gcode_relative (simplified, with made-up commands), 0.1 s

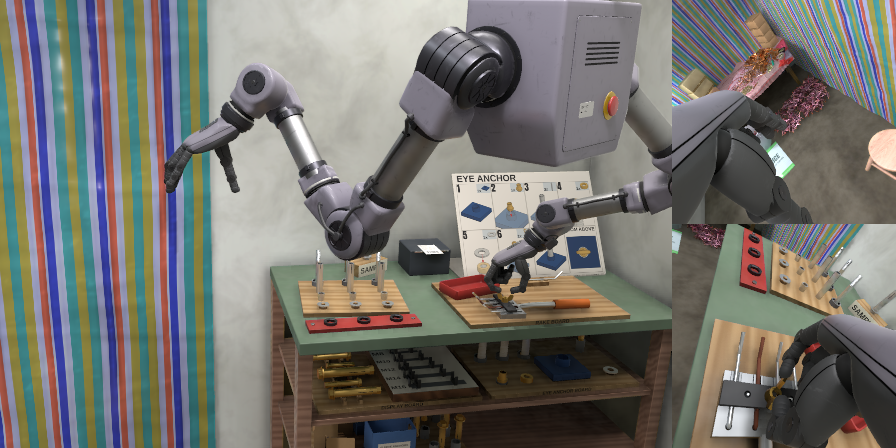R 230 -342 56, -6 8 -100, 88 48 -1, 9, tips 16 30 108, 22 64 109, 5 43 74, -11 40 66, -27 38 59. L 506 353 383, 5 0 -100, -68 -73 -3, 96, tips 15 12 123, 26 -105 124, 5 -106 125, -16 -106 122, -40 -102 103. Base. Camera -596 1169 704, 65 -70 -28, -73 -69 3

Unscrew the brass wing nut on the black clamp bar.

T1 G91 G1 X-0.9 Y-1.1 Z0.2 A-0.3 B-0.2 C-11.5 S8.3
